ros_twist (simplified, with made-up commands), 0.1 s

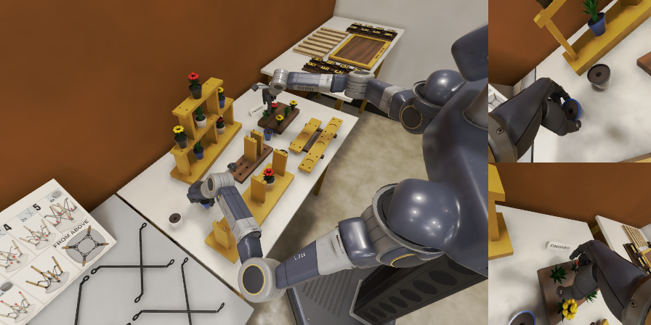R 678 -391 114, 0 1 -100, 71 -71 0, 44, tips 15 6 124, 15 87 125, 6 43 74, -10 40 66, -22 39 59. L 633 178 38, 0 0 -100, -100 0 0, 27, tips 15 -14 124, 16 -67 126, 6 -44 69, -10 -40 61, -21 -39 55. Base. Camera 202 530 846, 37 -55 -74, -84 -54 -2

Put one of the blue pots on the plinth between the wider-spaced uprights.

right_twist: {linear: {x: 0.000, y: 0.000, z: 0.000}, angular: {x: 0.00, y: 0.00, z: 0.00}}
right_gripper: {position: 0.044}
right_thumb: {thumb_x: 0.000, thumb_y: 0.000, thumb_z: 0.000}
right_index: {index_x: 0.000, index_y: 0.000, index_z: 0.000}
right_middle: {middle_x: 0.000, middle_y: 0.000, middle_z: 0.000}
right_ring: {ring_x: 0.000, ring_y: 0.000, ring_z: 0.000}
right_little: {little_x: 0.000, little_y: 0.000, little_z: 0.000}
left_twist: {linear: {x: -0.012, y: -0.002, z: 0.073}, angular: {x: 0.00, y: 0.00, z: 0.00}}
left_gripper: {position: 0.012}
left_thumb: {thumb_x: 0.000, thumb_y: 0.000, thumb_z: 0.000}
left_index: {index_x: 0.000, index_y: 0.000, index_z: 0.000}
left_middle: {middle_x: 0.000, middle_y: 0.000, middle_z: -0.010}
left_ring: {ring_x: 0.000, ring_y: 0.000, ring_z: 0.000}
left_little: {little_x: -0.001, little_y: -0.006, little_z: -0.010}
cmd_vel: {linear: {x: 0.000, y: 0.000}, angular: {z: 0.00}}
